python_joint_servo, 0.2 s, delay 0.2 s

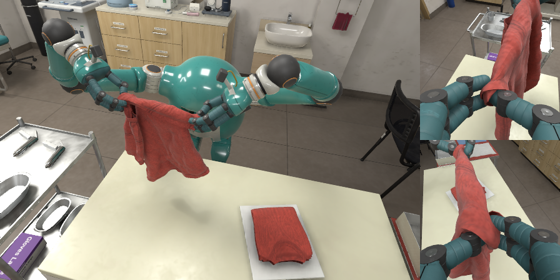R joints 122 68 -32 84 -65 85 -106, 557 -106 1187, 26 77 -58, 95 -30 3, 0, tips 0 -5 142, 12 5 145, -12 7 146. L joints 151 79 -84 85 -38 65 -122, 562 96 1177, 24 -78 -58, -96 -28 -3, 0, tips 0 3 141, 12 -8 146, -12 -7 145. Torso joints 318. Base. Camera 1054 224 1545, -75 -14 -64, -22 97 5
right.servo_j([2.122, 1.184, -0.560, 1.462, -1.138, 1.488, -1.841])
right.gripper.move(0.000)
right.move_thumb(0.000, -0.005, 0.142)
right.move_index(0.012, 0.005, 0.145)
right.move_middle(-0.012, 0.007, 0.146)
left.servo_j([2.634, 1.371, -1.472, 1.476, -0.656, 1.142, -2.128])
left.gripper.move(0.000)
left.move_thumb(0.000, 0.003, 0.141)
left.move_index(0.012, -0.008, 0.146)
left.move_middle(-0.012, -0.007, 0.145)
torso.move(0.318)
base.move(0.000, 0.000, 0.000)

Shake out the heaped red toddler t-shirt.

right.servo_j([2.091, 1.167, -0.616, 1.383, -1.223, 1.421, -1.922])
right.move_thumb(0.000, 0.014, 0.130)
right.move_index(0.012, -0.012, 0.136)
right.move_middle(-0.012, -0.013, 0.135)
left.servo_j([2.547, 1.296, -1.505, 1.462, -0.749, 0.982, -2.129])
left.move_thumb(0.000, -0.015, 0.130)
left.move_index(0.012, 0.011, 0.135)
left.move_middle(-0.012, 0.010, 0.136)
torso.move(0.320)
